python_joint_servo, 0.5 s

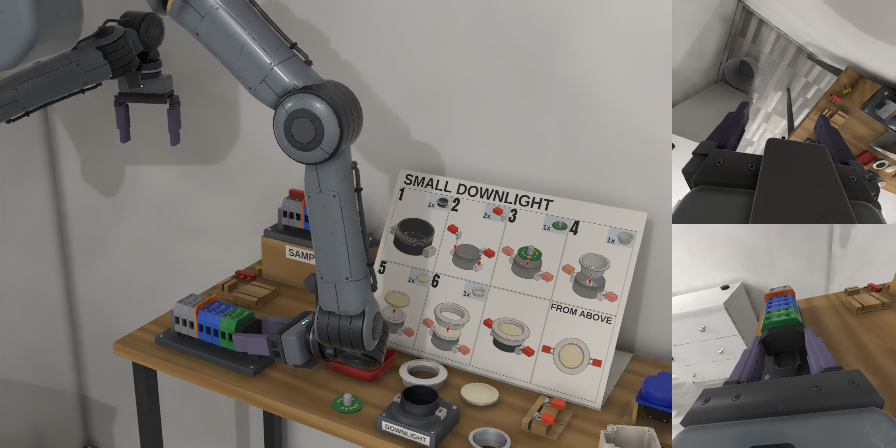R joints -15 54 -72 53 43 76 -136, 104 -367 52, 33 92 -22, 94 -34 0, 55. L joints 24 -11 -40 87 19 -114 24, 460 -54 267, 0 0 -100, 0 -100 0, 94. Torso joints 612. Base. Camera -1054 -744 707, 91 19 -36, 20 -98 0
right.servo_j([-0.258, 0.944, -1.262, 0.923, 0.754, 1.329, -2.367])
right.gripper.move(0.055)
left.servo_j([0.419, -0.192, -0.706, 1.526, 0.332, -1.987, 0.412])
left.gripper.move(0.094)
torso.move(0.612)
base.move(0.000, 0.000, 0.000)

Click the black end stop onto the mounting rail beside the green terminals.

right.servo_j([-0.260, 0.951, -1.262, 0.933, 0.760, 1.329, -2.363])
right.gripper.move(0.070)
left.servo_j([0.421, -0.193, -0.706, 1.526, 0.332, -1.988, 0.412])
